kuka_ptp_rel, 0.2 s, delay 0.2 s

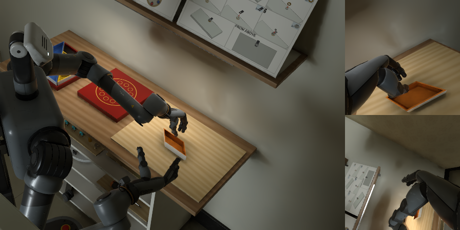R joints -30 18 54 140 -77 62 -113, 354 -317 406, 53 84 13, 82 -48 -31, 96, tips 17 -13 122, 29 106 123, 6 107 125, -18 107 121. L joints 55 35 -71 95 24 -75 106, 639 18 81, 11 -22 -97, -91 -41 -1, 20, tips 16 -28 123, 25 -65 125, 6 -65 124, -13 -40 67. Torso joints 660. Base. Camera -78 -1035 1399, 39 61 -69, 89 -44 12

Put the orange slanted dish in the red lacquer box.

R: PTP_REL {A1 0.01, A2 -0.03, A3 -0.06, A4 -0.07, A5 -0.02, A6 0.00, A7 -0.08}
L: PTP_REL {A1 1.45, A2 -2.02, A3 -0.86, A4 -2.79, A5 1.62, A6 -1.85, A7 -2.28}
L: GRIP(20.7)
